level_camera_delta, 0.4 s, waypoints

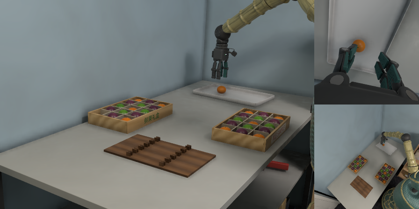R 357 427 2121, 0 100 0, -62 -1 -78, 61. Base. Camera 1321, 1 28 96, 100 -3 0

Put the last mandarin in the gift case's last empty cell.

R519515521500500500500 B500500500
